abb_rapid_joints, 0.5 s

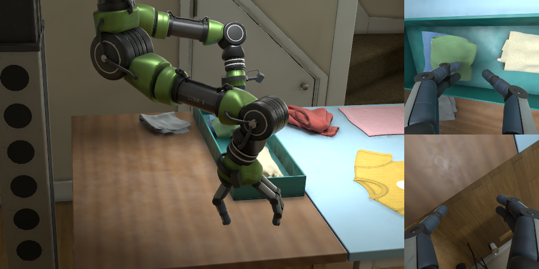R joints 43 1 84 -3 -112 -21, 363 -451 121, 27 1 -96, 88 -42 24, 90, tips 0 -54 146, 12 53 147, -12 52 147. L joints 0 2 79 30 -79 79, 485 189 95, 12 18 -98, -6 -98 -19, 38, tips 0 28 146, 12 -27 147, -12 -27 146. Torso joints 811. Base. Camera 34 -1543 788, 18 90 -39, 98 -18 4
T_ROB_R: MoveAbsJ [42.7,1.3,84.1,-2.5,-111.8,-21.0], vmax, fine, tool0;
T_ROB_R: g_MoveTo 89.8;
T_ROB_R: Set_thumb [0.0,-54.2,145.7];
T_ROB_R: Set_index [11.5,53.1,147.2];
T_ROB_R: Set_middle [-11.5,52.5,146.9];
T_ROB_L: MoveAbsJ [-0.3,1.9,78.8,30.2,-78.7,78.7], vmax, fine, tool0;
T_ROB_L: g_MoveTo 37.9;
T_ROB_L: Set_thumb [0.0,28.1,145.6];
T_ROB_L: Set_index [11.5,-26.7,146.7];
T_ROB_L: Set_middle [-11.5,-27.1,146.4];
Set_torso [810.7];
Set_base [0.0,0.0,0.0];

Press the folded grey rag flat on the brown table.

T_ROB_R: MoveAbsJ [42.7,1.3,84.2,-2.5,-111.8,-21.0], vmax, fine, tool0;
T_ROB_R: g_MoveTo 90.3;
T_ROB_R: Set_thumb [0.0,-53.6,145.5];
T_ROB_R: Set_index [11.5,53.5,147.2];
T_ROB_R: Set_middle [-11.5,52.2,146.7];
T_ROB_L: MoveAbsJ [3.2,-0.7,82.9,32.1,-81.1,76.9], vmax, fine, tool0;
T_ROB_L: g_MoveTo 32.4;
T_ROB_L: Set_thumb [0.0,25.1,145.6];
T_ROB_L: Set_index [11.5,-24.7,146.7];
T_ROB_L: Set_middle [-11.5,-25.1,146.4];
Set_base [0.2,0.0,0.0];
